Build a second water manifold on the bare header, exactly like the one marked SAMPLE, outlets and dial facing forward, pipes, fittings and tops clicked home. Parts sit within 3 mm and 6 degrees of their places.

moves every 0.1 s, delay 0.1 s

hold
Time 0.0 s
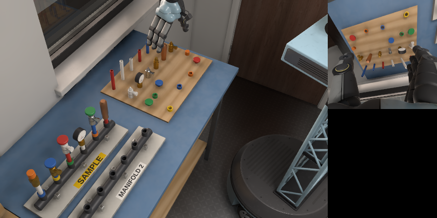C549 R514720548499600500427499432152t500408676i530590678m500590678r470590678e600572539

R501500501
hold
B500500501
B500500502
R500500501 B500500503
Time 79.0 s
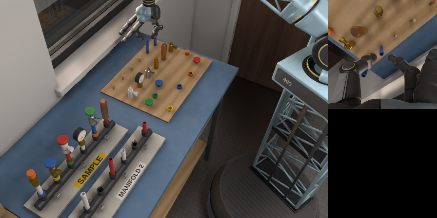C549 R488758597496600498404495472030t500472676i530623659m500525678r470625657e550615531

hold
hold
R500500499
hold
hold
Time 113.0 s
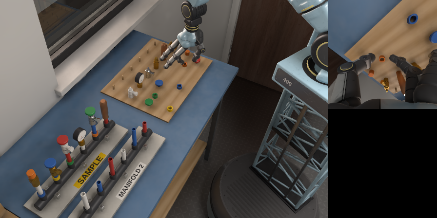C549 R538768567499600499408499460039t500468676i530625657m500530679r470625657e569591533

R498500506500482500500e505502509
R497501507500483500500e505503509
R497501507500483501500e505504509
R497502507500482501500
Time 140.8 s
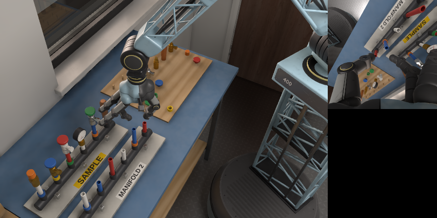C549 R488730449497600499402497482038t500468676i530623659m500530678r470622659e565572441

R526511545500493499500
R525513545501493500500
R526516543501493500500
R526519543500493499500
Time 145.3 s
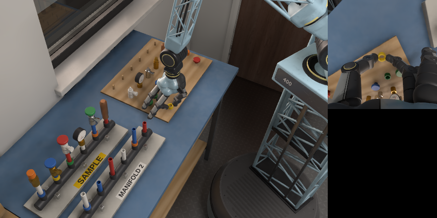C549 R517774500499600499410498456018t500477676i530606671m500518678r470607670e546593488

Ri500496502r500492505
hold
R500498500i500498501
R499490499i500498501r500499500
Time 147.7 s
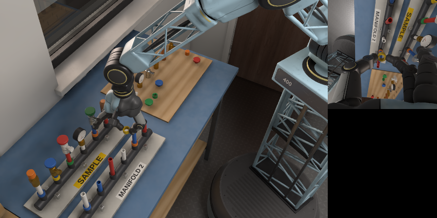C549 R474727425499600501408498538018t500477676i530599675m500518678r470596676e564586414

R472501453500515501500e493528473
R473507454500515501500e491531475
R474514457499514501500e489535476
R478522463499511501500e487536480
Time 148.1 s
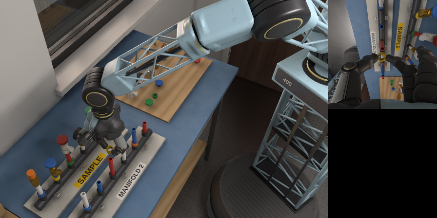C549 R462729404499600502419498559018t500477676i530599675m500518678r470596676e561600402

R483528472500509501500e487533486
R489529483500506501500e489527492
R494527491499503501500e491521495
R497523496
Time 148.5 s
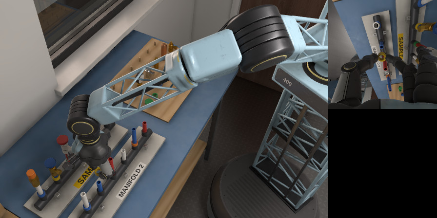C549 R456741393499600503427497568018t500477676i530599675m500518678r470596676e556613397

R499517498
R500510500
hold
hold
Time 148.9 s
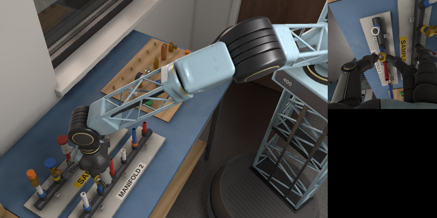C549 R455747392498600502427498568018t500477676i530599675m500518678r470596676e555616397

R501499501500501500500
hold
R500500500
hold
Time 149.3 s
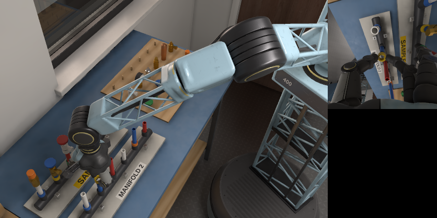C549 R455747392498600502428498569018t500477676i530599675m500518678r470596676e555616397

R499504500499500500500
R499507501
R499507501
R500506500
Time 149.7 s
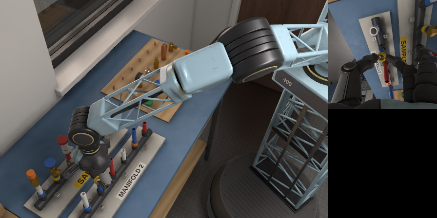C549 R455749393499600501428498569018t500477676i530599675m500518678r470596676e554617398

R500506500
R500508500
R500512500
R500515500
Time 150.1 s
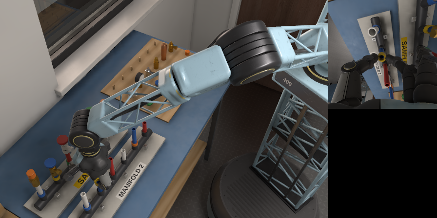C549 R455753393499600501428498569018t500477676i530599675m500518678r470596676e553619397

R500518500
R500520500
R500519500
R500514500
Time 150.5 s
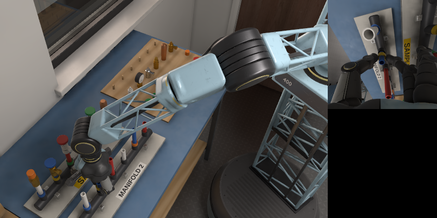C549 R455761393499600501428498569018t500477676i530599675m500518678r470596676e550624397

R500507500
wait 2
Rt500507498m500489496r500499500
Rt500502499m500496499r500499500
Rt500499500m500501500r500501500
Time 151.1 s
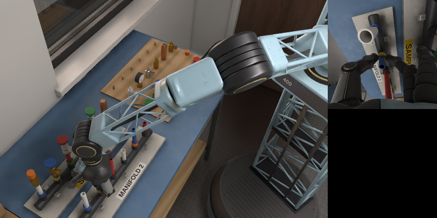C549 R455763393498600501428498569021t500475676i530599675m500520678r470596676e550625397

Rr500501500
Rt500499500m500501500
Rt500499500
Rt500497500m500503500
Rt500492500i500509495m500509500r500509495
Rt500492500i500515491m500510500r500516491
Rt500495500i500519487m500507500r500521487
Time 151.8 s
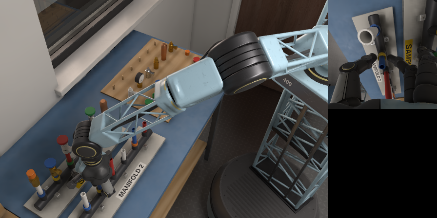C549 R455763392498600501428498569034t500469676i530606671m500527678r470603673e550625397

Rt500499500i500516488r500519487
Ri500511491r500511491
Ri500507494r500508493
Ri500504496
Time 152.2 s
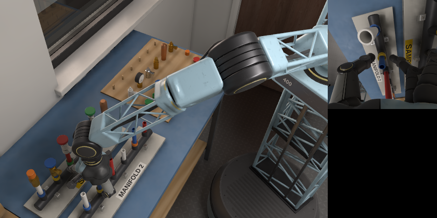C549 R455763392498600501428498569039t500468676i530622659m500530678r470619662e550625397

Rr500503497
Ri500502499r500505496
R500499501
R500491500r500503497
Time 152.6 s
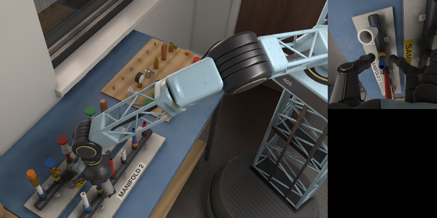C549 R455763393498600501428498569039t500468676i530625656m500530678r470621660e550625397

R500481500r500504496
R500470500r500504496
R501462501r500505496
R501454502500501499500e512474502
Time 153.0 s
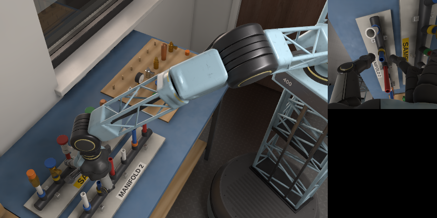C549 R455751393498600501428498569039t500468676i530625657m500530678r470621660e553617398

R502450504500502499500r500504496e514472502
R504448508500504500500r500501499e515470503
R505449514500507500500
R508453522500511499500
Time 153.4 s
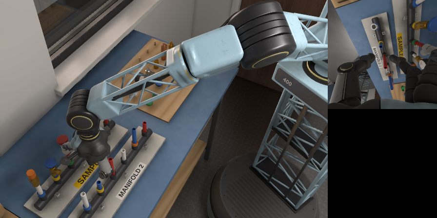C549 R456729397498600501432498574038t500468676i530625657m500530678r470625657e560604400

R511460528500514499500
R512471534500516499500
R513482536501518499500
R513491537501519499500
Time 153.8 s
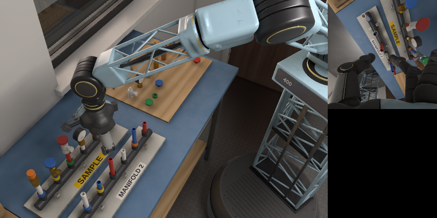C549 R461715411498600501452499588039t500468676i530625657m500530678r470625657e565593404

R514498536500518499500
R514502536500518499500
R513506537501518500500
R513510537501518500500
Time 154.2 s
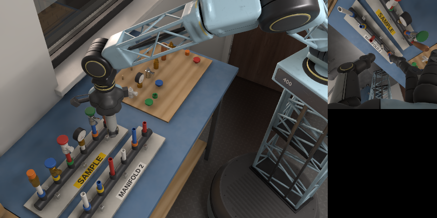C549 R467716427499600501478499598039t500468676i530625657m500530678r470625657e567589407

R514512536500518499500e497502502
R514514537500518499500e495503502
R514516537501518500500
R513518537501518500500
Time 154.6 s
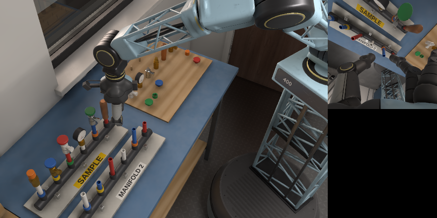C549 R473722443500600501506499600039t500468676i530625657m500530678r470625657e565589409

R513519536500518500500
R513519536500518500500
R514519537501518500500
R514520536501518500500
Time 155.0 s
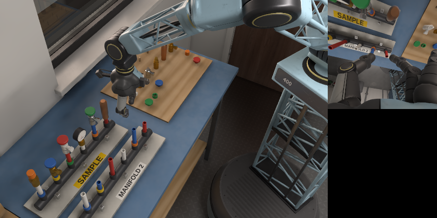C549 R478731459500600501533499594039t500468676i530625657m500530678r470624657e560592413

R514520536500518500500
R513520537500518500500
R513519537500518500500e485514510
R514520536501518500500e485515510
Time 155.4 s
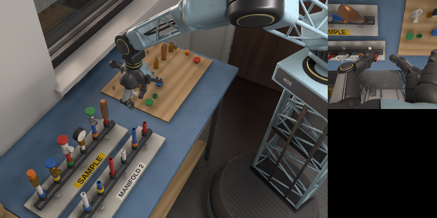C549 R484740475501600501558499582039t500468676i530625657m500530678r470624657e553596418

R514520536501518500500e484514513
R514520537500518500500
R514520537500518500500
R513520536500518500500
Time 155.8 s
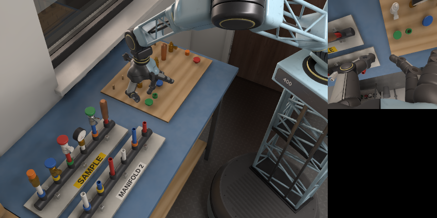C549 R490749491501600501578499563039t500468676i530625657m500530678r470624657e546602425

R513520536500518500500
R513520537501518500500
R514521536501517500500
R513523533500516500500e484521520
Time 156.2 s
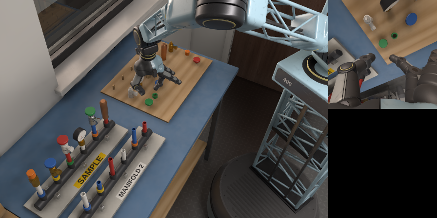C549 R495758507502600501592498539039t500468676i530625657m500530678r470624657e539609434

R511525530500515500500
R508524523500512500500
R506522516501508500500
R504519509501504500500
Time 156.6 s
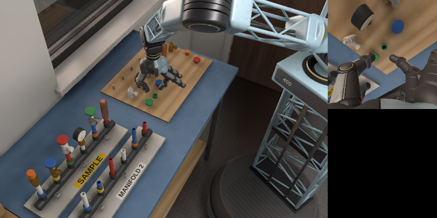C549 R499768518502600500598498522039t500468676i530625657m500530678r470624657e533618441

R502515505500502501500
R500509502500501501500
hold
hold
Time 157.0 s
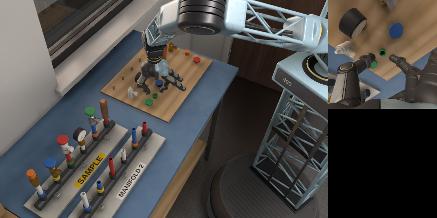C549 R500773519502600500598498520039t500468676i530625657m500530678r470624657e531621444

hold
R501506501
R501512501
R501514501
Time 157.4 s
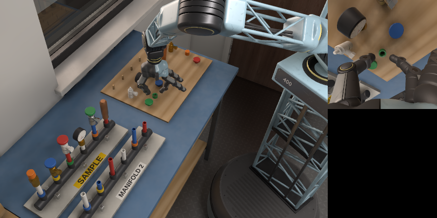C549 R500775519502600500598498520039t500468676i530625657m500530678r470624657e530623444

R500511501
R500506501
R500502500
hold
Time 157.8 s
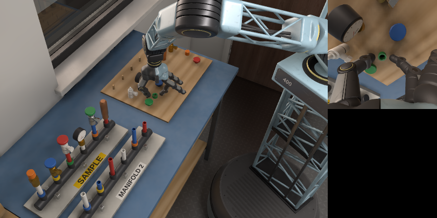C549 R500779520502600500598498520039t500468676i530625657m500530678r470624657e529625445

hold
R500501500t500502500m500497500
R500502500t500505500m500494500
hold
Rt500505500m500494500
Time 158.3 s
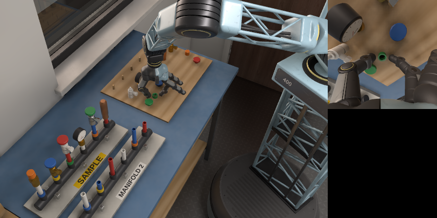C549 R500779519502600500598498520031t500471676i530625657m500526678r470624657e529625446

R500500500t500505500m500494500
Rt500505500m500494500
Rt500505500m500494499
Rt500502500m500499499
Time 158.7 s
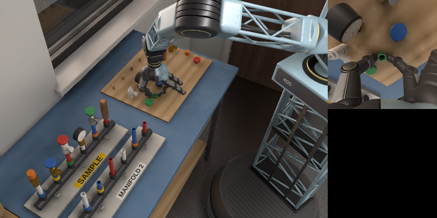C549 R500779519502600500598498520021t500476676i530625657m500520679r470624657e529625446

Rt500503499i500499501m500494498r500499501
Rt500506498i500495504m500488496r500495504
Rt500509496i500492506m500484494r500493506
R500499500i500493506r500493506
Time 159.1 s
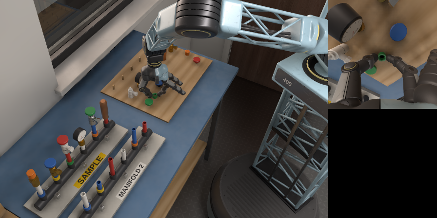C549 R500779519502600500598498520019t500477676i530620661m500519678r470620661e529625446

R500494500t500510497i500492506m500485495r500492506
R500490500i500492506r500492506
R501489500i500492506r500492506e503494494
R501490500i500492505r500492505
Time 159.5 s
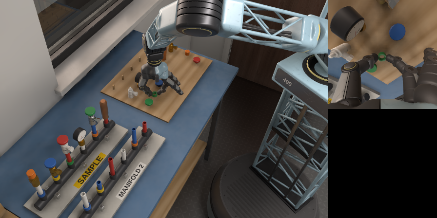C549 R500776520501600500598499520018t500477676i530611668m500519678r470612667e530623444

R500494499i500492505m500485494r500492505
hold
Ri500494503r500495503
hold
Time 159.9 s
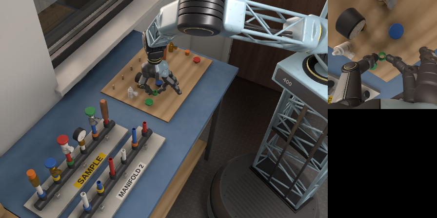C549 R500774519502600500598498520018t500477676i530603673m500519678r470604672e531622444

R500498500i500495502r500496502
R500490499i500495502
R499481497500498500500i500495502
R497473492500496500500r500498501
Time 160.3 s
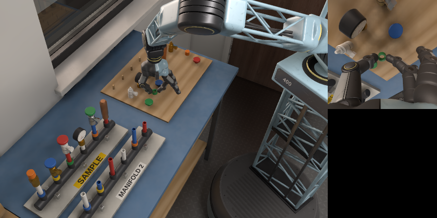C549 R500770519501600500598499521018t500477676i530597675m500519678r470600674e532619443

R495468485500493499500
R492465475500488499500
R490466467500484500500e519475473
R488471462500483500500e519479473
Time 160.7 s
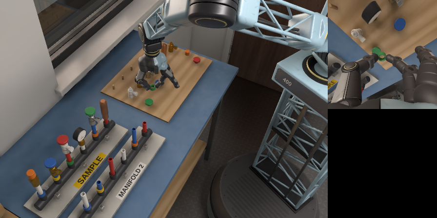C549 R496755509501600501593499537018t500477676i530595676m500519678r470599675e539608434

R487477462500482500500e518483476
R487482462500482500500
R488484462499482500500
R487486461499482500500
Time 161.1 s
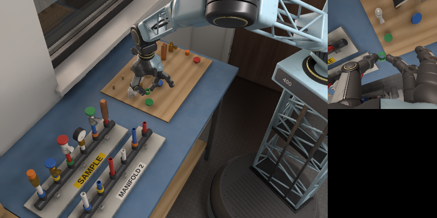C549 R491747492501600501579499561018t500477676i530595676m500519678r470599675e547601425

R487488462500482500500
R487490462500482500500
R488491462499482500500
R487491462499482500500
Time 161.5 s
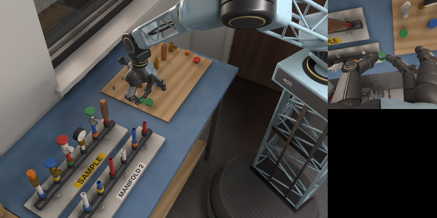C549 R486742475500600501559499580018t500477676i530595676m500519678r470599675e553597418

R487491462499482500500e510497485
R487491462499482500500e510498485
R487492462500482500500e509497488
R488492463500482500500e509496490
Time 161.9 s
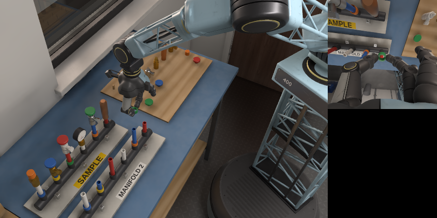C549 R480738458500600501535499594018t500477676i530595676m500519678r470599675e558595412

R488492461499482500500e508497490
R487491462499482500500
R487491462499482500500
R487491462500482500500
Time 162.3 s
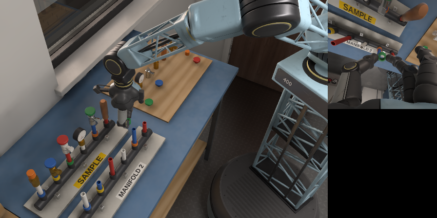C549 R475734441501600500508500600018t500477676i530595676m500519678r470599675e561594408

R487491462500482500500
R487492461499482500500
R487493462499482500500
R487495464499482500500
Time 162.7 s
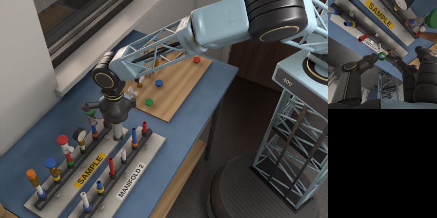C549 R469731424501600500480500598018t500477676i530595676m500519678r470599675e563595405

R488498464499483500500
R490504469500485500500
R492509475500488500500
R495513484499493501500
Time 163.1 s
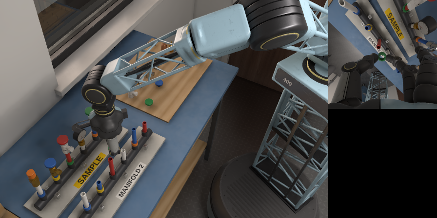C549 R465732411501600500458500591018t500477676i530595676m500519678r470599675e561599402

R497513493499497501500
R499508498
hold
hold
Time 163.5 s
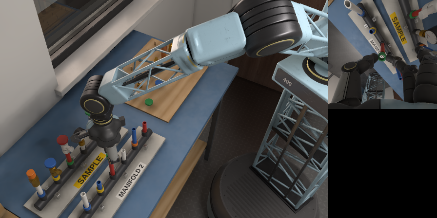C549 R464736409500600500456500590018t500477676i530595676m500519678r470599675e560601402

hold
R500504502499499500500t500510496m500486495r500499500
R499507502
R499507502499500500500
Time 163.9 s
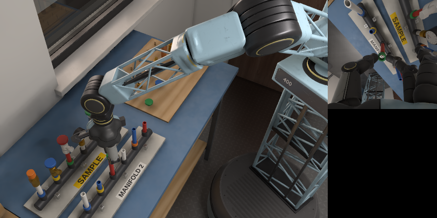C549 R464737409500600499455501589018t500477676i530595676m500519678r470597675e559602402

R500506500r500497501e499505497
R500507500e499506497
R500509500
R500513501
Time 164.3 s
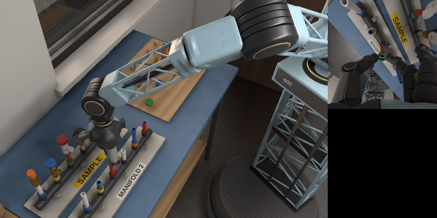C549 R464740409500600498455502589018t500477675i530595676m500519678r470595676e558604402

R500518500
R500526500
R500533500
R500534500
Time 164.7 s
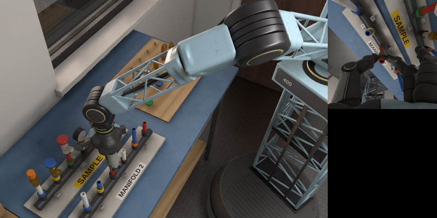C549 R464751409501600498455502589018t500477675i530595676m500519678r470595676e555610401

R500529500
R501523500
R500517501
R500508500
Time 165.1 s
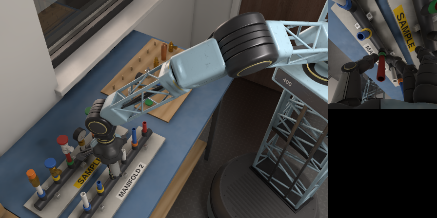C549 R464762409501600498455502589018t500477675i530595676m500519678r470595676e551617401

R500502500
hold
hold
Rt500507497m500489496
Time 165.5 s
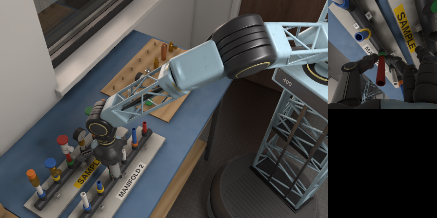C549 R464763409500600498455502589018t500477675i530595676m500519678r470595676e551617401

Rt500502499m500496499
Rt500499500m500501500
hold
Rt500499500m500501500
Rm500501500
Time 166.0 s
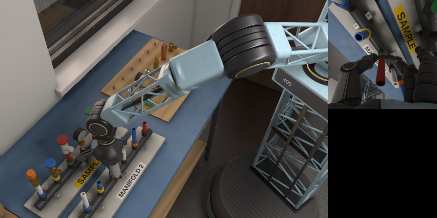C549 R464763409500600498455502589022t500475676i530595676m500521678r470595676e551617401

Rt500497500m500503500
Rt500493500i500510495m500508500r500510495
Rt500489500i500519489m500511500r500517491
Rt500488500i500520488m500512500r500520488
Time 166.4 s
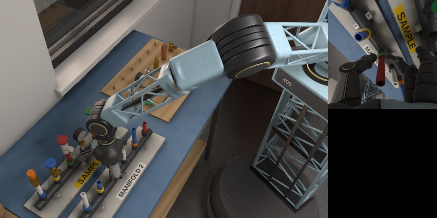C549 R464763409500600498455502589034t500470676i530604672m500527678r470603672e551617401

Rt500488500i500518488m500512500r500516489
Rt500490500i500511492m500510499r500514490
Rt500494500i500508494r500510492
Ri500505496m500503500
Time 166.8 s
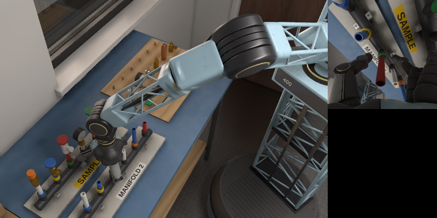C549 R464763409500600498455502589058t500458676i530622660m500539678r470622660e551617401

Rt500499500
hold
Rr500501499
hold
R500498500
R500490500
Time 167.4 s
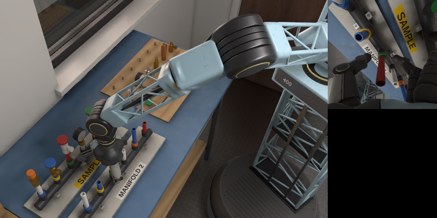C549 R464762409500600498455502589060t500457676i530625657m500541678r470625657e551617401

R500480500
R500468500
R501460501e513478498
R501453502
